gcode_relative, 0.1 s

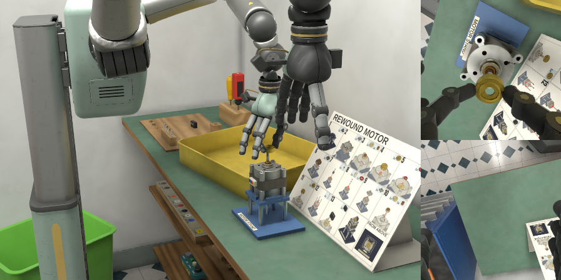R 362 -560 1228, 0 0 -100, 0 100 0, 126, tips 0 -75 145, 23 74 147, 0 74 147, -23 74 147. L 448 -92 1028, 0 0 -100, 87 49 0, 27, tips 0 21 145, 23 -77 145, 0 -23 146, -23 -78 145. Base. Camera 13 -1437 1528, 19 93 -32, 98 -21 -3

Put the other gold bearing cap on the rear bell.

T2 G91 G1 X0.0 Y0.1 Z-1.9 A0.0 B0.0 C0.0 S11.8
